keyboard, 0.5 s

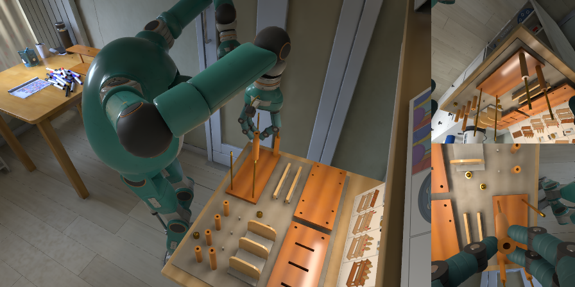R 87 458 556, -6 100 4, -88 -7 47, 6, tips 0 -12 145, 12 12 146, -12 10 146. L 44 503 900, 10 87 -49, 99 -3 16, 126, tips 0 75 145, 12 -74 147, -12 -74 147. Base. Camera 753, -3 66 75, 100 5 0

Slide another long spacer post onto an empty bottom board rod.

R> d2 f3 w5 x6
